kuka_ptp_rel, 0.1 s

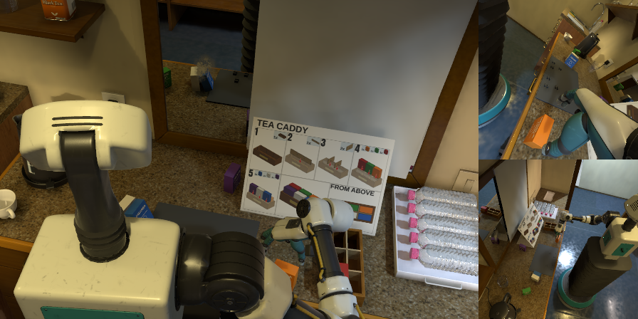R joints -1 40 108 71 -81 -56, 376 -307 126, 0 -1 -100, 37 93 -1, 83, tips 15 -2 124, 24 95 126, 6 96 125, -10 40 66, -21 39 59. Torso joints 430. Base. Camera -453 -201 1230, 73 2 -68, 5 -100 3

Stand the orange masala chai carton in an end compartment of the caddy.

PTP_REL {A1 -0.12, A2 -0.08, A3 -0.62, A4 0.00, A5 0.27, A6 -0.68}
GRIP(82.7)
